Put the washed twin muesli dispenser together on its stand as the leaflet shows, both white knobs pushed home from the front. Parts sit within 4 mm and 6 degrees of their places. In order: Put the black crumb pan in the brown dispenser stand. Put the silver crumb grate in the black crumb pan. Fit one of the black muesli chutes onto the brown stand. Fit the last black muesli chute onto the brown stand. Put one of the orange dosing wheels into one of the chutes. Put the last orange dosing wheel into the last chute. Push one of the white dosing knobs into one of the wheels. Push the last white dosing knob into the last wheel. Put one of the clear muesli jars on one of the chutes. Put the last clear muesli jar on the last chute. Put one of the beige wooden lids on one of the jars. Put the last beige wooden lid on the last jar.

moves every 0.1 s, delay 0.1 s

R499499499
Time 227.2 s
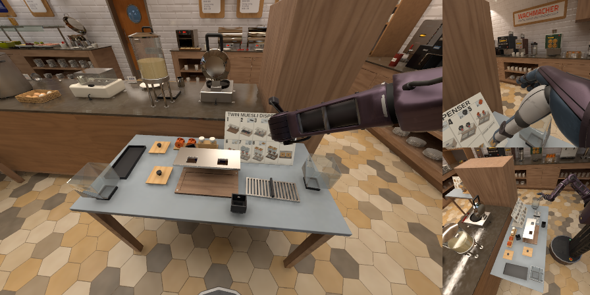C541 R564566364515561578595469506081t513490603i518589604m503590605r489590602l476588586e570514283 E510541

hold
Ri501500500r500491501l500498501
Rm501500500r500464495l502480506
Ri502500500m502500500r502446473l505455497
Rr502456456l506448473
Rl504467460
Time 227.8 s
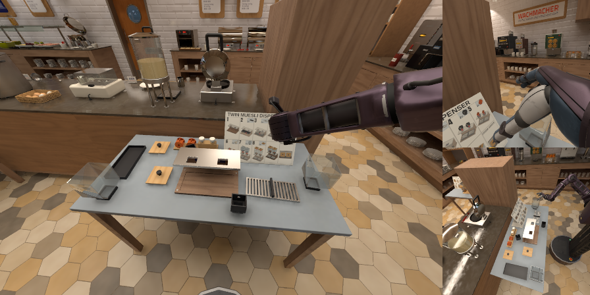C541 R564566364515561578595469507081t513490603i519589604m505590605r490543588l479554589e570514283 E510541

Rl501489468
Rl500500488
Rr500501496l500500496
R498497499r500501496l501501498
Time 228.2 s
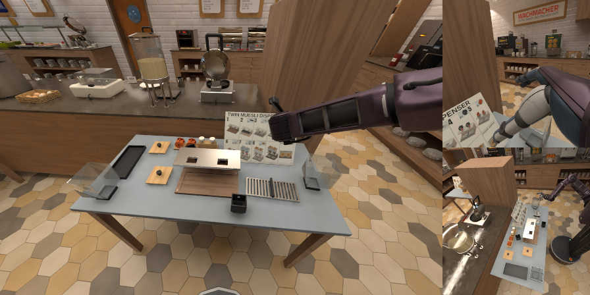C541 R564566364515561578595469507081t513489603i520589604m505590605r491533559l482532552e570514283 E510541

R498490499r500500498l501500498e500491500
R498480499r500500499l500500499e500482500
R499473499e500475499
R499472499e500475499
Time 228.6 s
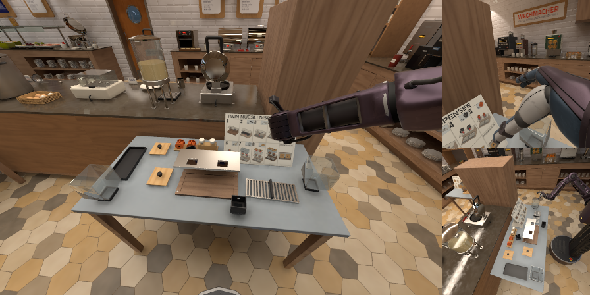C541 R564565364515561578595469507081t513489603i520589604m505590605r491534556l482532550e570513283 E510541

R499475499e500476499
R499481499e500480502
R499490499e500487502
hold
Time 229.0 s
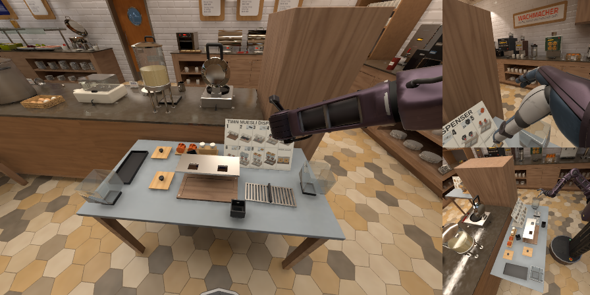C541 R564566364515561578595469506081t513489603i520589604m505590605r491534556l482532550e570513283 E510540

hold
hold
hold
hold
B501501502
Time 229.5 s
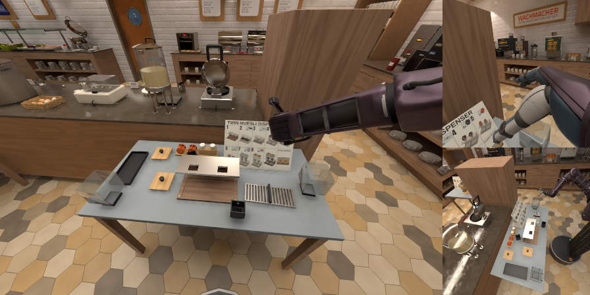C541 R564566364515561578595469507081t513489603i520589604m505590605r491534556l482532550e570513283 E510541

B506503509
B513507519
R497500502 B520511531
B526515541
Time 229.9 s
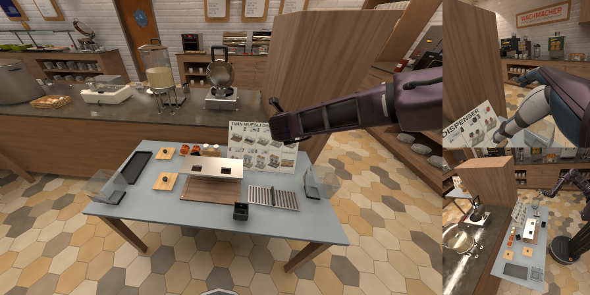C541 R564565364515561578595469506081t513489603i520589604m505590605r491534556l482532550e569513284 E510541

B532519550
B538523559
B542526567
B546529573
